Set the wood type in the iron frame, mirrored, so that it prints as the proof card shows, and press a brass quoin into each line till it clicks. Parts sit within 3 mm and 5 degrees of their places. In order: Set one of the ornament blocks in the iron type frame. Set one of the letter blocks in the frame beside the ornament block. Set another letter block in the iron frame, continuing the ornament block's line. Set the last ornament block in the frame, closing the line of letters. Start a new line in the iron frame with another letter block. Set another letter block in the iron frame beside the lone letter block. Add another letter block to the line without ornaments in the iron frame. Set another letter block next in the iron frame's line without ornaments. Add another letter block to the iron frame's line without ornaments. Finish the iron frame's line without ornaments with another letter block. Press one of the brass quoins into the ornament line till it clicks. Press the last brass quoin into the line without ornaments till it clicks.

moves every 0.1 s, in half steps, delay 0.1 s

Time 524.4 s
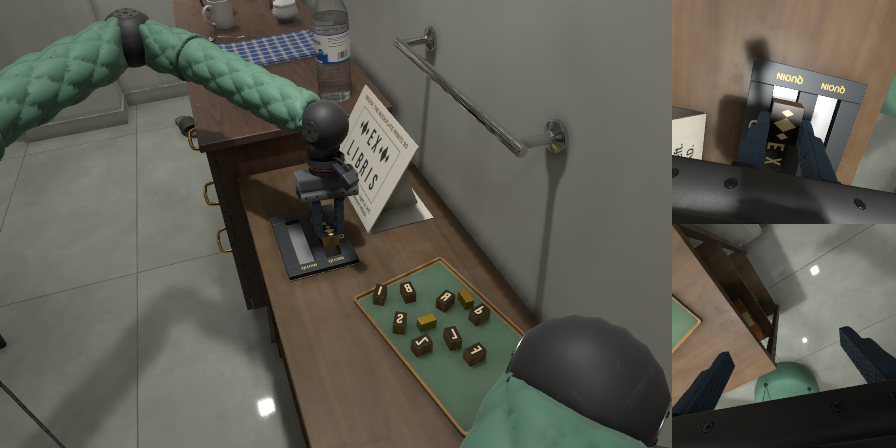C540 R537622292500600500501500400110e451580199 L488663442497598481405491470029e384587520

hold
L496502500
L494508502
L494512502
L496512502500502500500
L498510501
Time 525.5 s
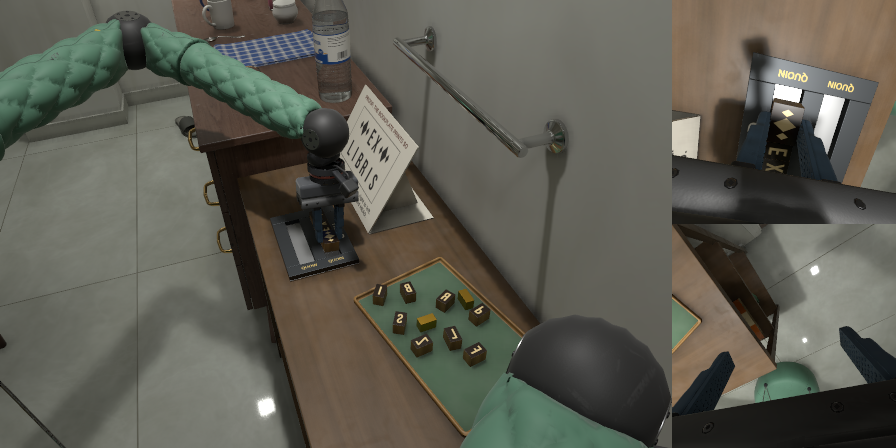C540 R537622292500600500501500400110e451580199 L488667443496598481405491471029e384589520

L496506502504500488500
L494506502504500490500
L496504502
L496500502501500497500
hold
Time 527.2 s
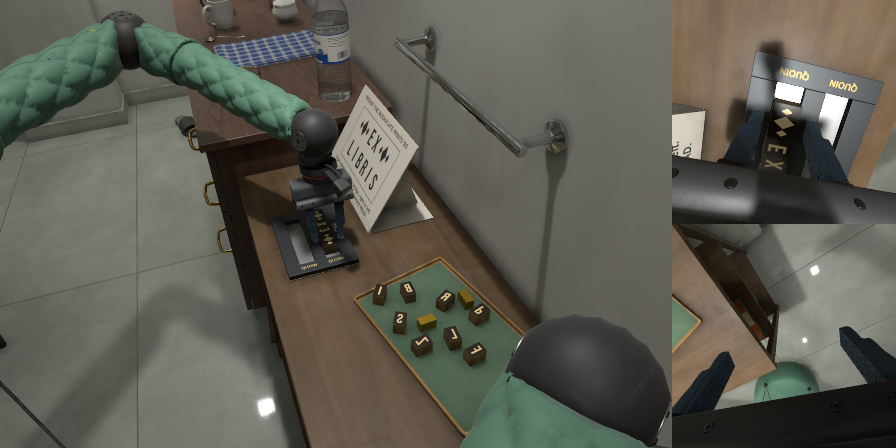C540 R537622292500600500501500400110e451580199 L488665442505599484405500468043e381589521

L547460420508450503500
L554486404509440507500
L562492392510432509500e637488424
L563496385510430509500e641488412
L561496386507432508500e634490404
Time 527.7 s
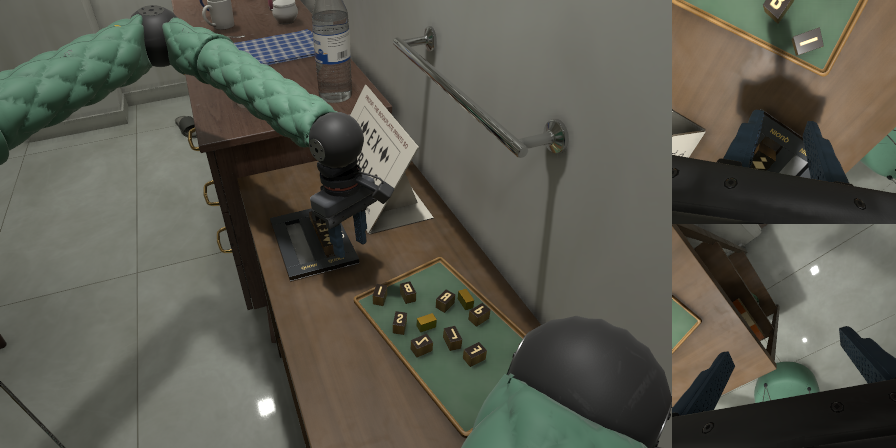C540 R537623292500600500501500400110e451580199 L499658424506600492425499434043e405584510

L558496390506438508500e622496402
L554494400505450507500e605498407
L541500421502466504500e579504424
L526510448500482500500
L514516471
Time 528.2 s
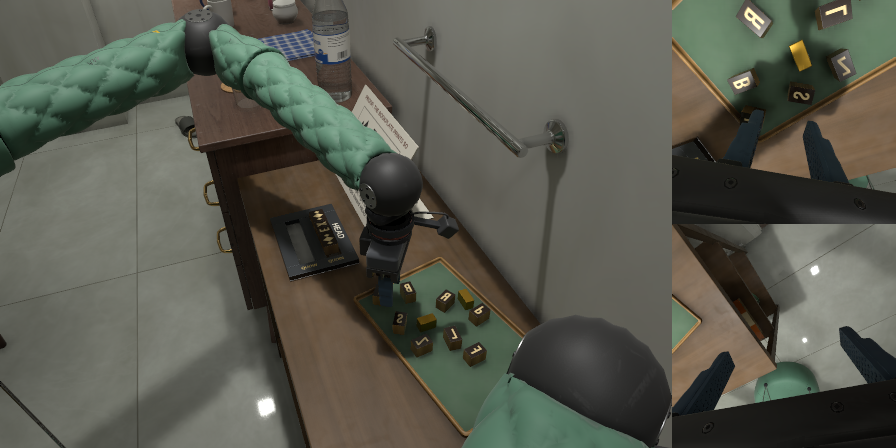C540 R537623292500600500502500400110e451580200 L516658395499600500473500404043e432581488

L504518488
L499514498
L498506501500500500500
hold
hold
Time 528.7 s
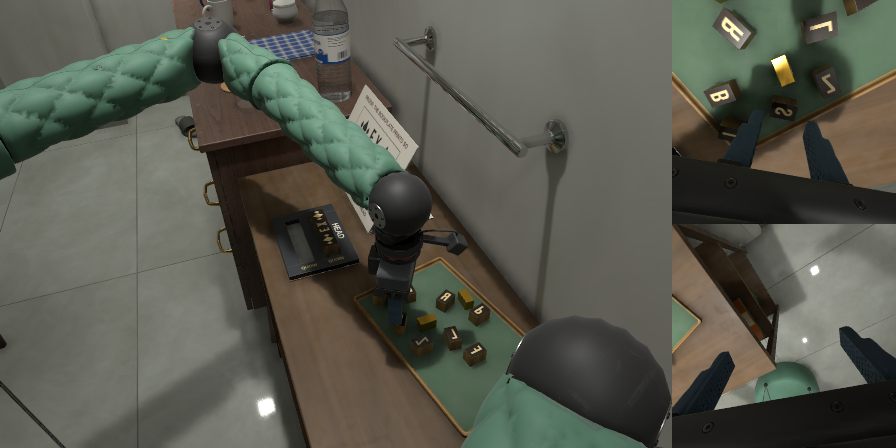C540 R537622292500600500501500400110e451580199 L518662391499600500476500403043e436583485

hold
hold
L496496502
hold
L498498501
hold
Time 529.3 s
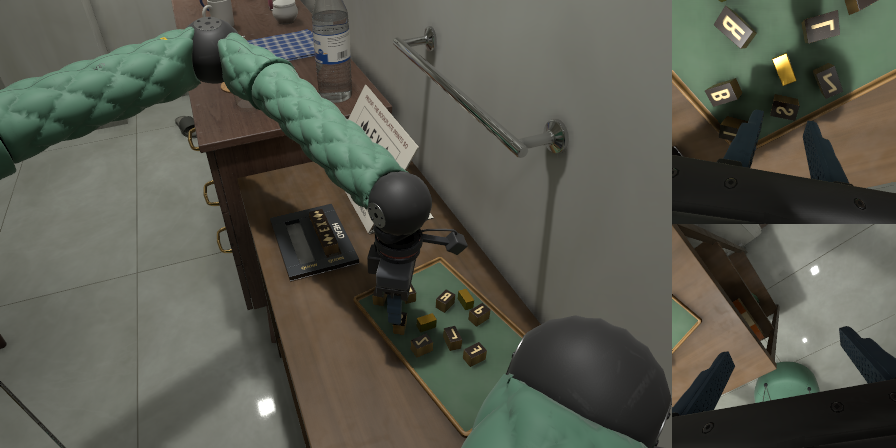C540 R537622292500600500501500400110e451580199 L518662391499600500476500403043e436583485

hold
L499504498
L501514497
L502520499
L500522500499500498500
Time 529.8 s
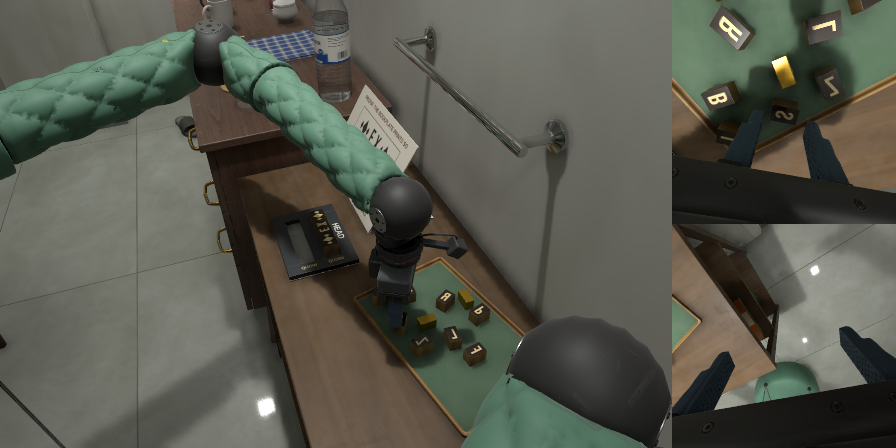C540 R537622292500600500501500400110e451580199 L518665391499600500476500403043e436584484

L497520499
L497516499
L497508499
L497504499500500500472
hold
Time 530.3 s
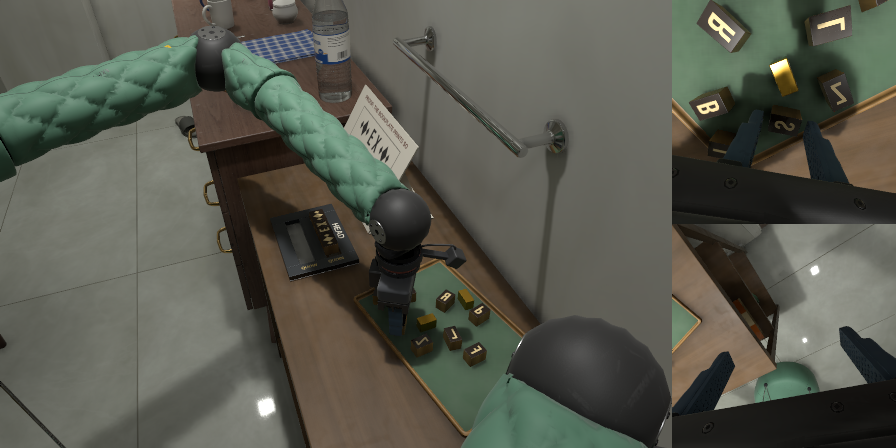C540 R537622292500600500501500400110e451580199 L518670391500600500476500403043e436587484

L500498500
hold
hold
L497496499
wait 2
Re506508510 L497482499e511494489
L496466502502498499500
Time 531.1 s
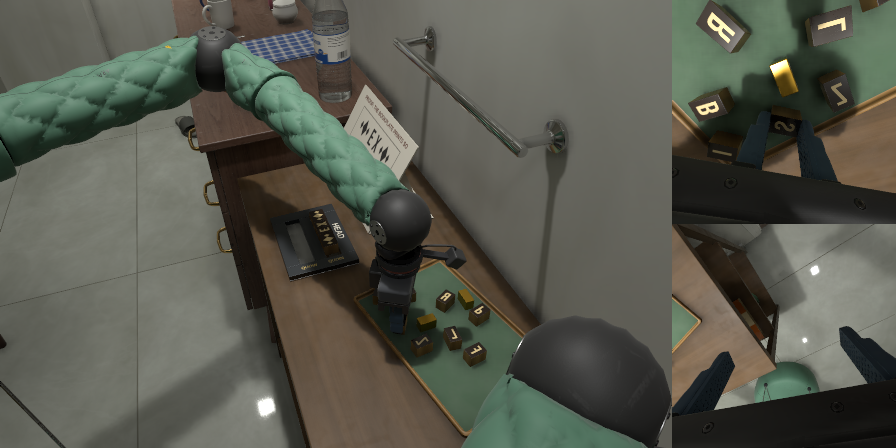C540 R537623292500600500501500400110e451580199 L518670391500600500476500403029e436587484

L491444510502490499500
L481434523500476500500
L466444544499458503500
L452468563500440504500e454490545
L443484577499426503500e443494551
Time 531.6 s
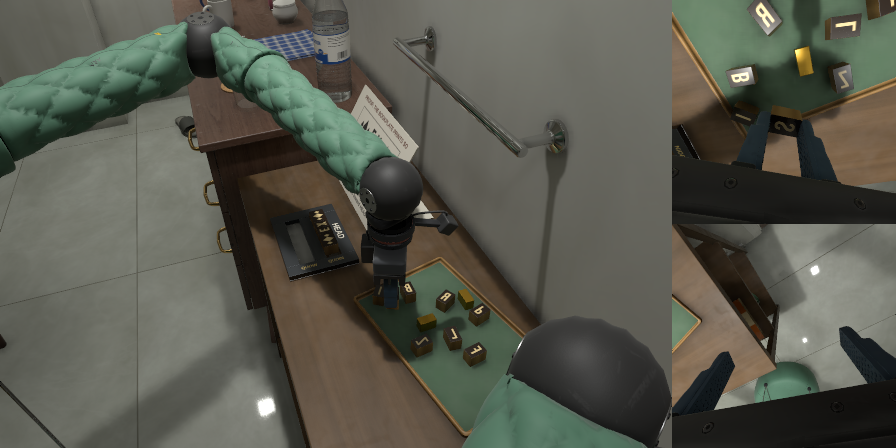C540 R537622292500600500501500400110e451580199 L514657396500600500494500400029e431582490

L435492585502416504500e433504558
L430496592502412504500e425506559
L430498592502410504500e421508556
L432496588502412506500e422508552
L432496586502412506500
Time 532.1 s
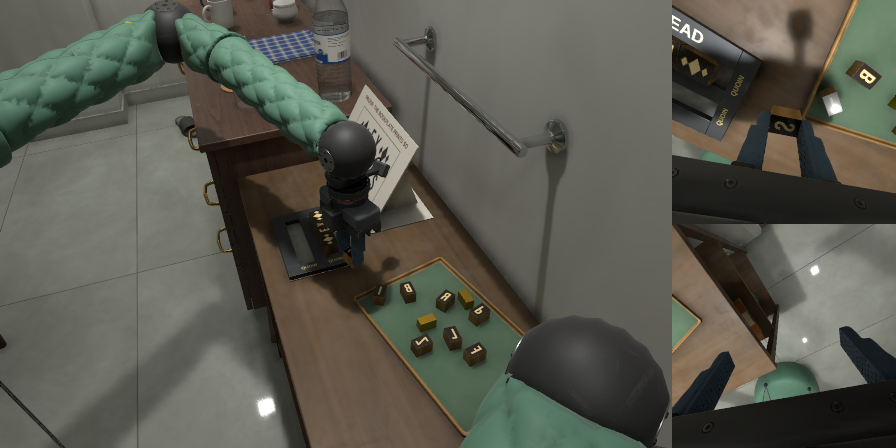C540 R537623292500600500501500400110e451580199 L497656419498600499565501424029e409581507

L432498588502412506500
L431498591504412505500
L432496586504418505500e419508533
L434496586504424505500e419506529
L442498576504440505500
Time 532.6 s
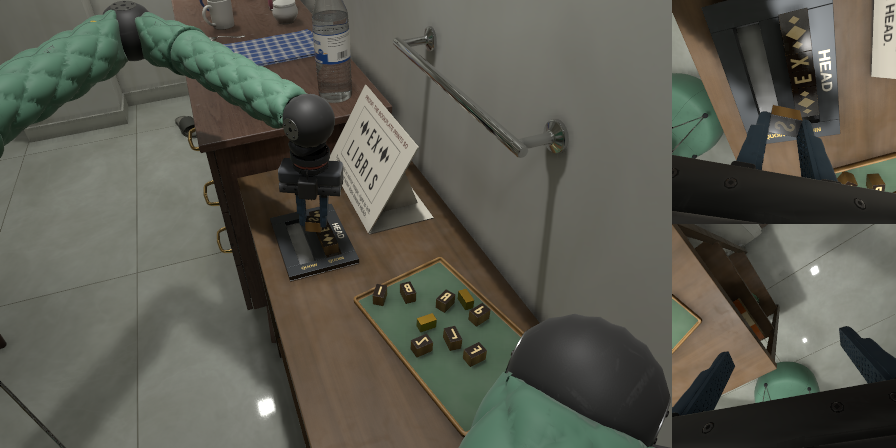C540 R537622292500600500501500400110e451580199 L479656444494600498600506495029e382584521

L452502563502458506500
L468514539502478504500
L482528520
L492528507502498499500
L496520502
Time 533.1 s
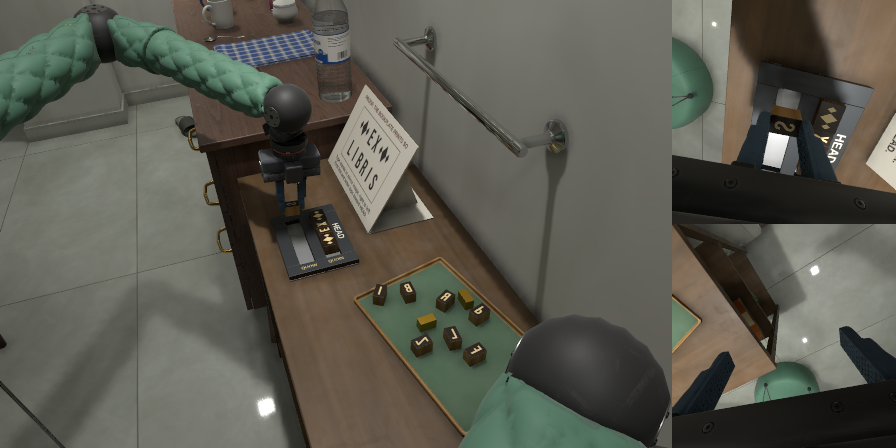C540 R537622292500600500501500400110e451581199 L469659458491600497595509529029e367586525

L497510499
L499500498500500500500
hold
hold
hold
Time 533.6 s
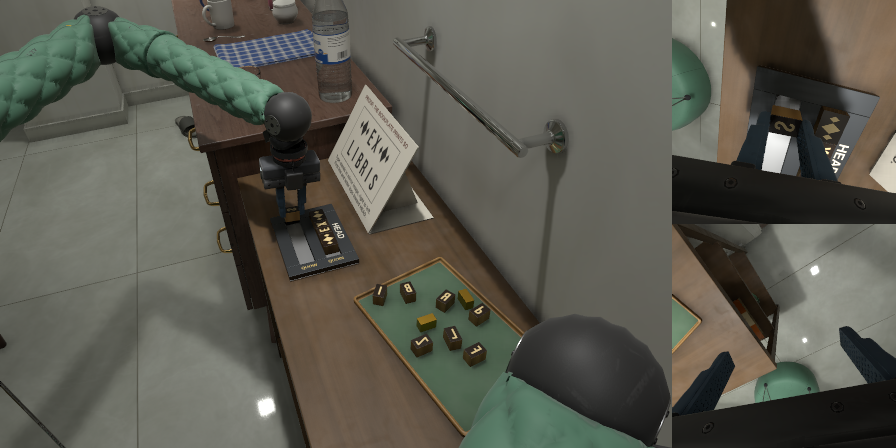C540 R537622292500600500501500400110e451580199 L468663459492600498595509530029e366587526

hold
L498496496
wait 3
L497504499
L496512502
L496516502
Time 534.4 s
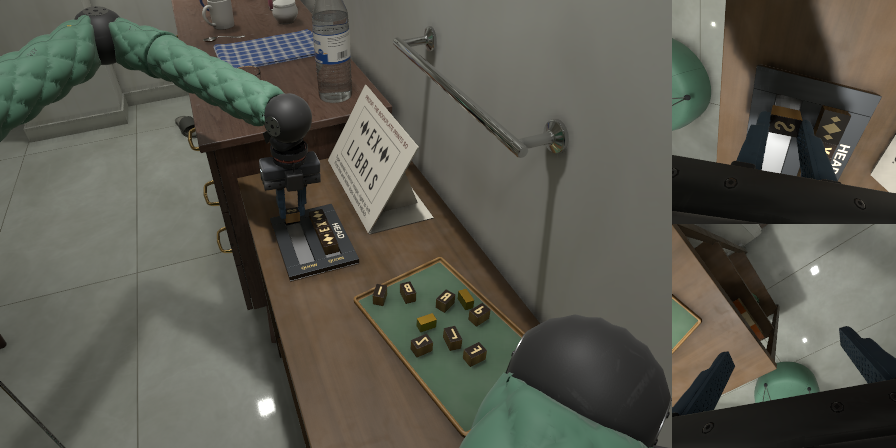C540 R537622292500600500501500400110e451580199 L468664458492600498595509530029e367587525

L496514502
L498508501
L500504500
L502502499
L503502501
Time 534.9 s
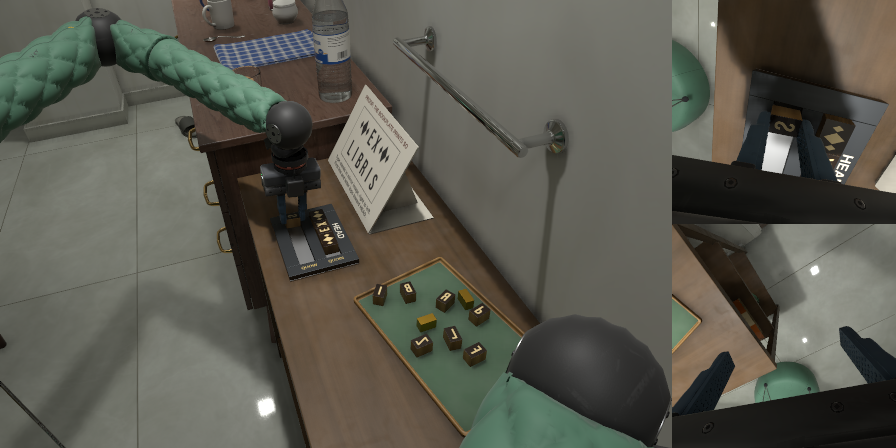C540 R537622292500600500501500400110e451580199 L468667459492600498595509530029e367588526

L501502502500500496500
L498504501503500490500
L495506504504500488500
L495508504504500488500
hold
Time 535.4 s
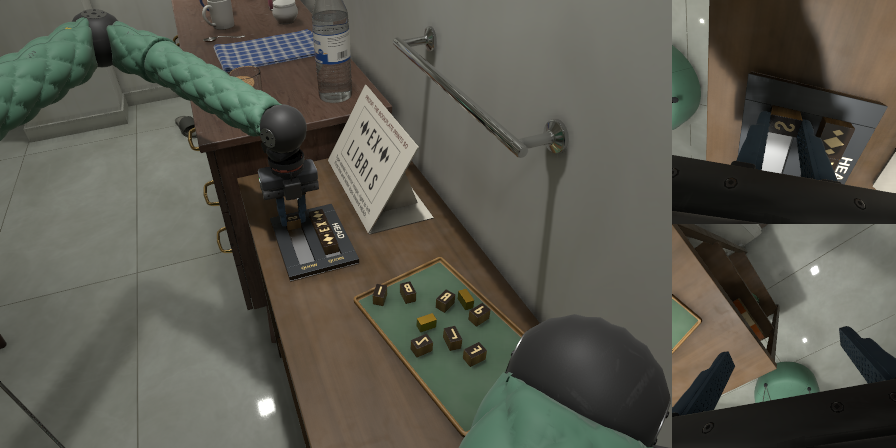C540 R537622292500600500501500400110e451580200 L468669460498600499595502530029e365589526

L497500499
hold
hold
L497500499500500500514
hold
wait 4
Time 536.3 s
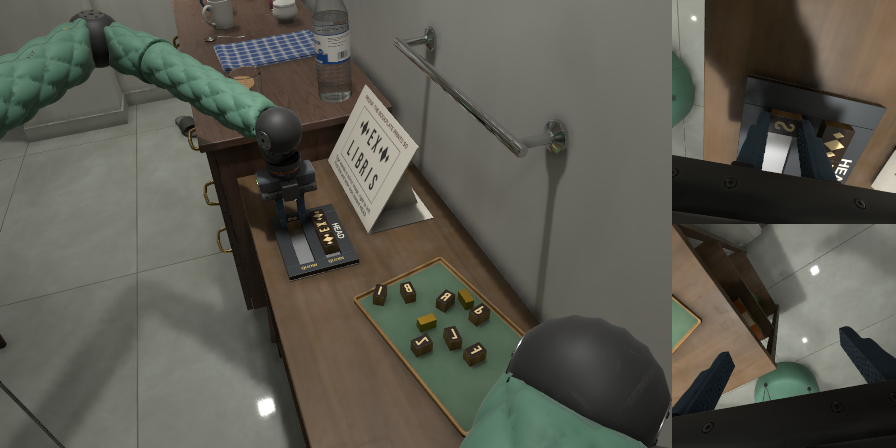C540 R537622292500600500501500400110e451581200 L468670460500600500595500530029e363589526

hold
L497494499
L499486498
L499474498500502500500e514492497
L503458492500510500500e517488495
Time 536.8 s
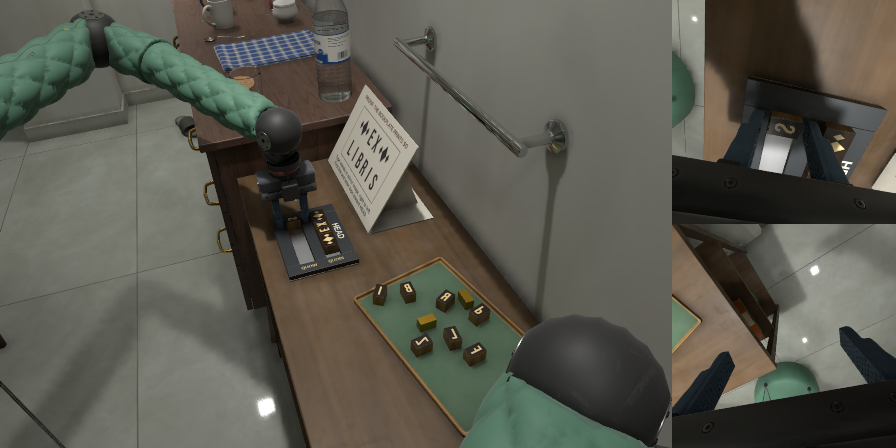C540 R537622292500600500501500400110e451580199 L468670460500600500595500530043e363589526

L511442480500522500500e527484493
L523446467502538499500
L537462453502556499500
L546480442501572502500
L553490433500580500500
